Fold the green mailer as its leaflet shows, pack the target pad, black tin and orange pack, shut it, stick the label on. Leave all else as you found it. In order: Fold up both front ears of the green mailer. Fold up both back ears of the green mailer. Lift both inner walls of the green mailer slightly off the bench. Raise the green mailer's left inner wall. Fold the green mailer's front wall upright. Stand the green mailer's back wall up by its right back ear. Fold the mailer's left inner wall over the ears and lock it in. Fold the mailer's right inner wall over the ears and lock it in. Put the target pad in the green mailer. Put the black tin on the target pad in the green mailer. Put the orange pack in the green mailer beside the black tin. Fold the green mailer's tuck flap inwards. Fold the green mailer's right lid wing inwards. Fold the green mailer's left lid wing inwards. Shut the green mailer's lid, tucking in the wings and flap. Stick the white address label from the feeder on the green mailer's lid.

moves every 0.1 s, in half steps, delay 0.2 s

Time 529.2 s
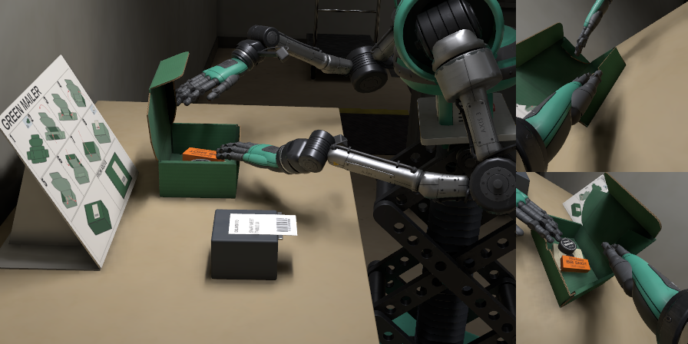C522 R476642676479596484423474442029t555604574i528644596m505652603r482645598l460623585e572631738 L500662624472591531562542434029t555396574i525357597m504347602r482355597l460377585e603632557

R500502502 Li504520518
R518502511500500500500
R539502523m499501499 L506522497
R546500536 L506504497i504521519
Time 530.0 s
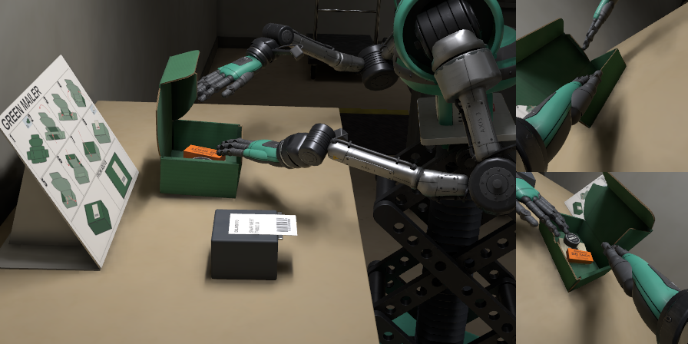C522 R486642686478596484423473442030t555604574i527643597m505655600r482645598l460623585e583630747 L501658623474592529563539433024t555396574i528368608m504347602r482355597l460377585e602632556

Li501502501
Rm500499501 Li501496497
Li501496497
Li501493494
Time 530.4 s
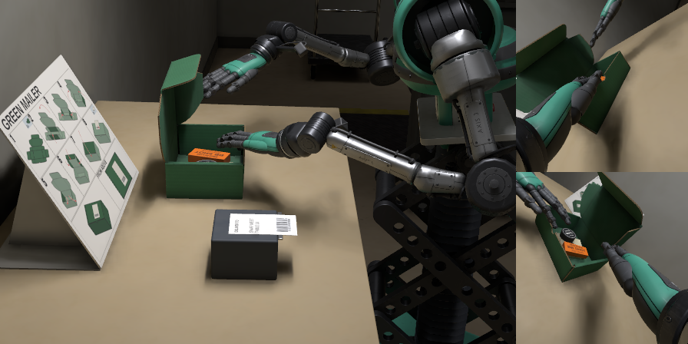C522 R487642690479596484423473442029t555604574i527643597m504654601r482645598l460623585e586629750 L501656623475593527563537432021t555396574i529374613m504347602r482355597l460377585e601632556

Li498489490
L491498483500504500500i497488489
L475494456500508498500i498491492
R510506500498500502500 L459490428498512498500i499495495e460478461
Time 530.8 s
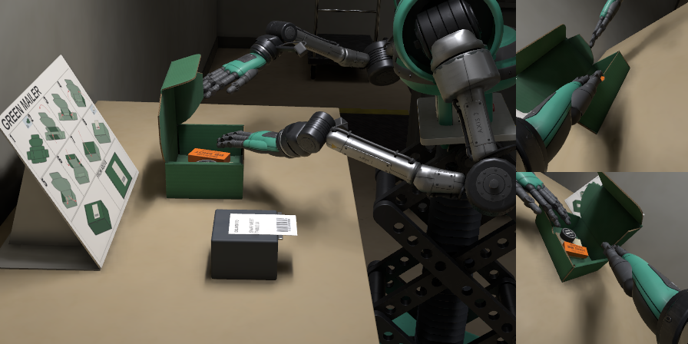C522 R487642690479596484423473442029t555604574i527643597m505654602r482645598l460623585e586629750 L500655622475593527562537431027t555396574i528361602m504347602r482355597l460377585e600632554

R532516498494498503500 L450488410498514498500e453476460
R546522487493494504500 L447488404497516496500e446478464
R548524466493492505500 L444490403495516497500
R546526442495492507500 L440492404495516497500
